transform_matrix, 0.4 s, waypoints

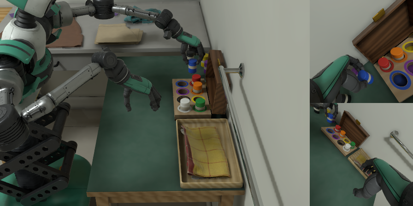R 506 -251 162, 0 0 -100, 97 25 0, 63, tips 15 8 124, 21 86 125, 4 86 125, -13 87 122, -27 89 109. L 716 170 91, 11 -1 -99, -99 10 -11, 29, tips 15 -23 124, 23 -66 125, 6 -67 125, -10 -42 56, -22 -42 51. Base. Camera 560 -1279 898, -1 82 -58, 100 -1 -2
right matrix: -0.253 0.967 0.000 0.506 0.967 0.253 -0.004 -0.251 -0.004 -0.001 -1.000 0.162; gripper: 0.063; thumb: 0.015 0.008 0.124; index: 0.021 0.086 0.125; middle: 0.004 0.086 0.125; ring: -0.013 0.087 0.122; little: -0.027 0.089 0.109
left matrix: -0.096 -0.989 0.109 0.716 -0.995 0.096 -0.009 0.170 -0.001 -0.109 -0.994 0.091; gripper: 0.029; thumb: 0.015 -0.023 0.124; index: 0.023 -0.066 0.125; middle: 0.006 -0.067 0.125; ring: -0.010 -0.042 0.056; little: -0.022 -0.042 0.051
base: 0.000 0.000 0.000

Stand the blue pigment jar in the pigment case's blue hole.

right matrix: -0.253 0.968 0.000 0.506 0.968 0.253 -0.005 -0.251 -0.005 -0.001 -1.000 0.163
left matrix: -0.340 -0.936 0.093 0.689 -0.940 0.338 -0.036 0.157 0.002 -0.100 -0.995 0.097; gripper: 0.014; thumb: 0.015 -0.040 0.121; index: 0.022 -0.059 0.123; middle: 0.006 -0.059 0.122; ring: -0.011 -0.043 0.056
